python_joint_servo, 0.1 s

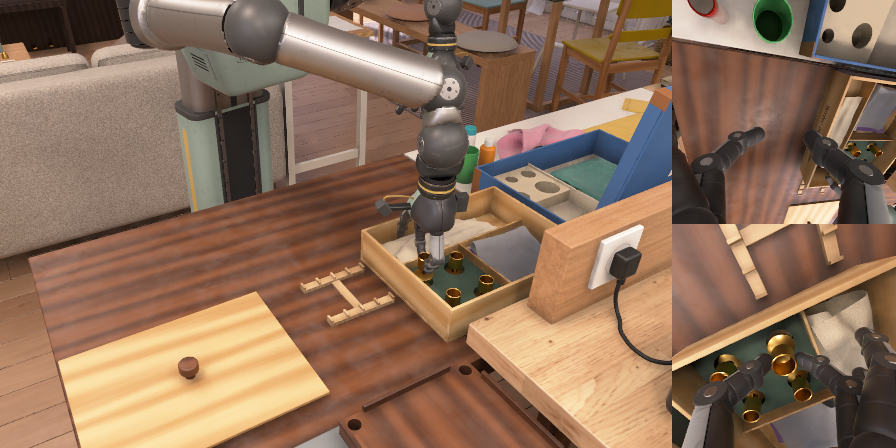R joints 100 3 -120 61 -69 29 -1, 620 -43 874, -8 5 -100, -86 49 10, 20, tips 0 -20 145, 23 78 145, 0 18 146, -23 81 144. L joints 128 60 -118 142 -71 7 -15, 396 229 979, 17 -11 -98, 98 -9 18, 40, tips 0 30 145, 23 -102 129, 0 -28 147, -23 -103 129. Torso joints 698. Base. Camera 1165 -716 1505, -63 54 -55, 65 76 0
right.servo_j([1.753, 0.058, -2.093, 1.059, -1.201, 0.500, -0.025])
right.gripper.move(0.020)
right.move_thumb(0.000, -0.020, 0.145)
right.move_index(0.023, 0.078, 0.145)
right.move_middle(0.000, 0.018, 0.146)
right.move_ring(-0.023, 0.081, 0.144)
left.servo_j([2.242, 1.050, -2.055, 2.486, -1.244, 0.130, -0.257])
left.gripper.move(0.040)
left.move_thumb(0.000, 0.030, 0.145)
left.move_index(0.023, -0.102, 0.129)
left.move_middle(0.000, -0.028, 0.147)
left.move_ring(-0.023, -0.103, 0.129)
torso.move(0.698)
base.move(0.000, 0.000, 0.000)

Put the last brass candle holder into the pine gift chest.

right.servo_j([1.748, 0.056, -2.095, 1.053, -1.198, 0.499, -0.026])
right.gripper.move(0.005)
right.move_thumb(0.000, -0.011, 0.142)
right.move_middle(0.000, 0.004, 0.141)
left.move_index(0.023, -0.102, 0.130)
left.move_middle(0.000, -0.028, 0.146)
left.move_ring(-0.023, -0.104, 0.129)
base.move(0.000, 0.000, 0.001)
